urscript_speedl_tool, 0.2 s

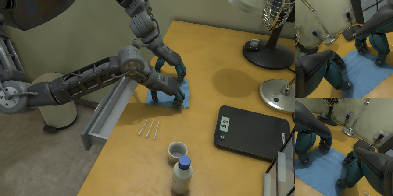R 64 646 634, 4 99 13, 100 -3 -7, 51, tips 15 14 124, 21 80 125, 4 80 125, -12 81 122. L 78 645 737, 0 99 -13, -96 3 27, 53, tips 15 -13 124, 21 -81 125, 4 -81 125, -13 -82 122. Base. Camera 1561, 0 71 70, 100 0 0

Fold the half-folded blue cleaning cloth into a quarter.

speedl(in_tool([-0.003, 0.018, 0.003, -0.01, 0.00, 0.03]), a=5) # right
rq_move(77) # right
set_thumb([0.000, -0.021, 0.000]) # right
set_index([0.000, 0.005, 0.000]) # right
set_middle([0.000, 0.018, -0.002]) # right
set_ring([0.000, 0.005, 0.000]) # right
speedl(in_tool([-0.004, -0.043, 0.004, -0.01, 0.00, -0.02]), a=5) # left
rq_move(21) # left
set_thumb([-0.001, 0.057, -0.007]) # left
set_index([0.000, -0.030, 0.000]) # left
set_middle([0.000, -0.030, 0.000]) # left
set_ring([0.000, -0.028, 0.000]) # left
set_base([0.000, 0.000, 0.00])
